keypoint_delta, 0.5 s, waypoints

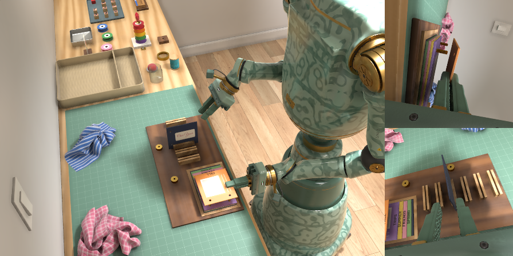R -9 974 1069, -67 72 -19, -26 2 97, 24. L 67 1074 822, -96 0 -27, 0 -100 0, 2. Base. Camera 1125, -4 70 71, 100 5 0

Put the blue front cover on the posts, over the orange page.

R496514498497499502497497502 L500499500500506500500497500
